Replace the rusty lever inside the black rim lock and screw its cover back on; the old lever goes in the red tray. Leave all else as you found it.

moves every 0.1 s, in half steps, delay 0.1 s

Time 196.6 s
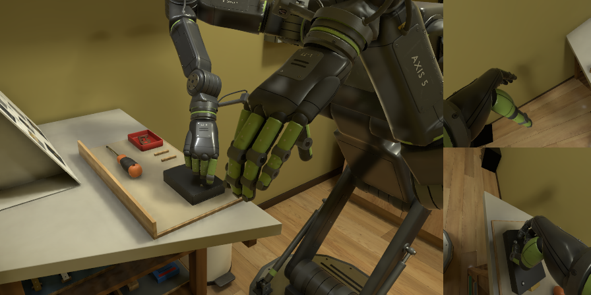C526 R495610428500600500504500400005t518533606i518561608m506544566r490541558l477541553e472521514 L516551343500600500579500561096t515512623i521394624m504394625r487393622l472396602e581562359

R503500503m500500506
Ri501495500e498510507
Rt500502500i501495500
Ri501495500
R501498501500502500500t500499498i500497498
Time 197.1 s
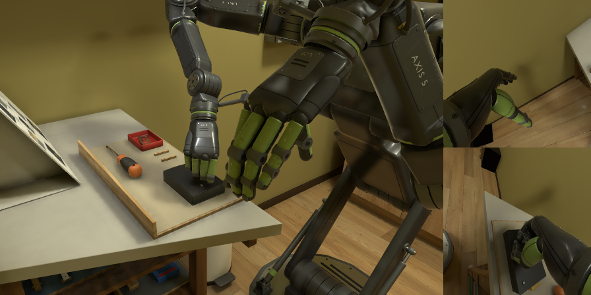C526 R495610428500600500503500400000t517537607i519557608m506544574r490540566l478539560e472522515 L516551343500600499579500561096t515512623i521394624m504394625r487393622l472396602e581562359

Rt501501498i501496497m500500498r500500498l501500499e498514507
R501500504500504500500t501503498i501494497l501500498
R501500504500506500500t501504499m500500497r500500497l501500497
R503500506501516501500t501505498i501493497
R501502507501526501500m500500497r500501498l500501498
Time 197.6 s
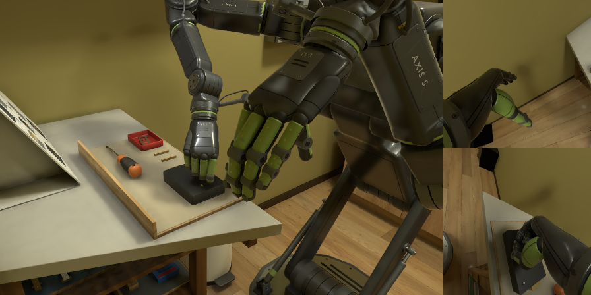C526 R495610428500600500500500400000t517536606i519555608m506544572r490540564l479539558e471525516 L516551343500600500579500561096t515512623i521394624m504394625r487393622l472396602e581562359

R501502507500532500500t501506497i501492496r500501498
R501502507500534500500m500500498l500501499
R501502507501534499500t501507496i502491495r500500498l500500499
R500502506500534500500t501508496i502490494m500500499l500500499
R501502507500534500500
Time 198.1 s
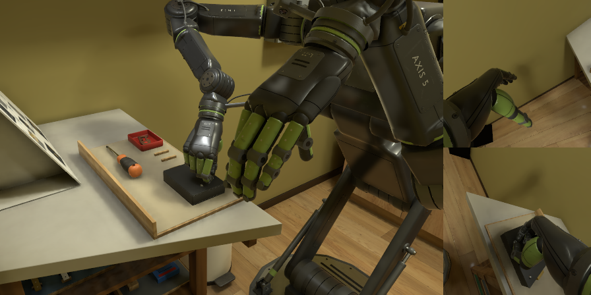C526 R495610428500600500473500404000t518537606i519555609m507544569r490541561l478540555e471532517 L516551343500600500579500561096t515512623i521394624m504394625r487393622l472396602e581562359

R501502507500532500500
R501502507501532501500t501509495i502488493m500500498r500501499l501500499
R501502507503534500500
R503502506501534499500t501511494i502487492r500501498l500501498
R504502504500532500500e500506470
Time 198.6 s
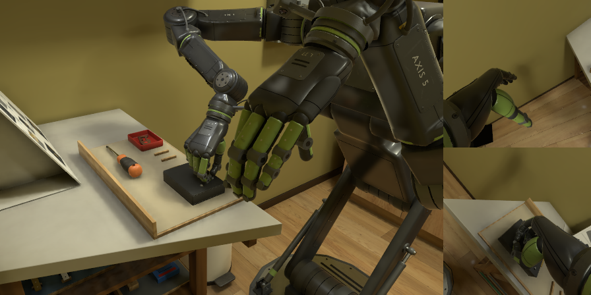C526 R495609429500600500444500417000t518537606i522555609m507544567r490542560l479540554e471536513 L516551343500600500579500561096t515512623i521394624m504394625r487393622l472396602e581562359

R503502506500532500500t502512493i500487491m500501499
R501502507501532501500e502502466
R501502507503534500500t502513492i503486491m500501498r500500499
R503502506501534499500
R503502506500534500500t502514491i503485490r500501498l500500499
